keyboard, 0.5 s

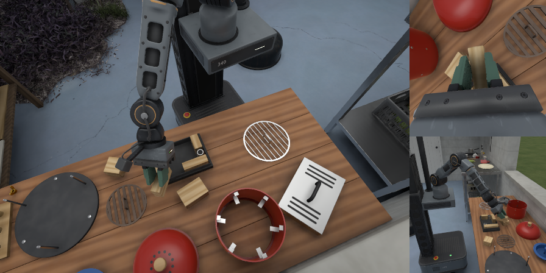R -159 554 180, -1 77 -64, -97 14 18, 26. Base. Camera 1434, -5 87 48, 100 6 0

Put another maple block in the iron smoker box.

> d14 f4 w75 i3 e33 x8
